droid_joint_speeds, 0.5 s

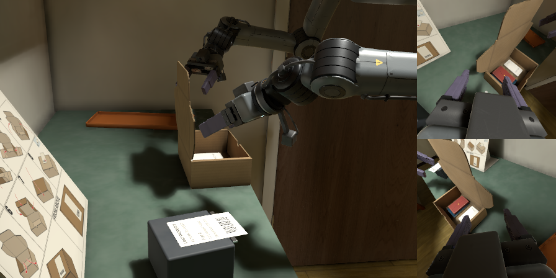R joints 1 26 2 103 -64 -20 29, 505 -192 979, 52 64 -56, 78 -63 0, 76. L joints 4 42 -16 106 -46 -13 39, 504 181 979, 53 -64 -56, -77 -64 0, 77. Torso joints 539. Base. Camera 691 1007 1242, -18 -93 -33, -98 19 2

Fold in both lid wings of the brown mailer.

[0.51, 0.23, -0.39, -0.54, -0.31, 0.50, -0.27, 0.19, 0.53, 0.09, -0.30, -0.53, -0.46, 0.60, -0.34, 0.19, 0.000, 0.000, 0.000, 0.000]
